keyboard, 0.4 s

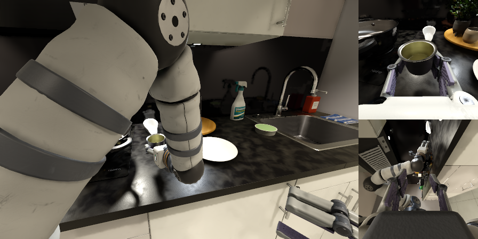R 176 215 147, -74 0 67, 0 100 0, 54. L -83 270 456, -45 27 85, 89 5 45, 57. Camera 345, 0 34 94, 100 0 0

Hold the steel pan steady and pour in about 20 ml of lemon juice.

L> x9
